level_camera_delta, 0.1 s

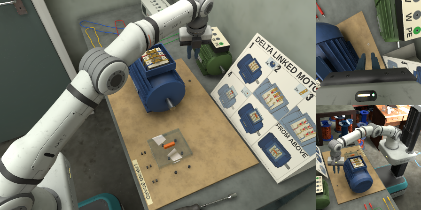R 108 583 704, -1 99 11, 100 1 5, 16. Base. Camera 754, -4 78 62, 100 5 0

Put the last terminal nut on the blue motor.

R499531501501486500500 B500500500
